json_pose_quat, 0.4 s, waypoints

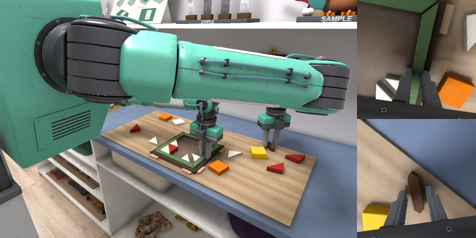R 686 -383 32, 0 0 -100, 74 -67 0, 31. L 460 -218 33, 0 0 -100, -1 -100 0, 16. Base. Camera -138 -569 484, 72 57 -41, 61 -79 -2
{"right": {"position": [0.686, -0.383, 0.032], "rotation": [0.001, -0.914, -0.405, -0.002], "gripper": 0.031}, "left": {"position": [0.460, -0.218, 0.033], "rotation": [0.002, -1.000, 0.007, 0.001], "gripper": 0.016}, "base": [0.000, 0.000, 0.000]}

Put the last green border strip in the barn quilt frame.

{"right": {"position": [0.685, -0.382, 0.033], "rotation": [0.001, -0.915, -0.403, -0.001]}, "left": {"position": [0.460, -0.218, 0.031], "rotation": [0.003, -1.000, 0.009, 0.000], "gripper": 0.008}}
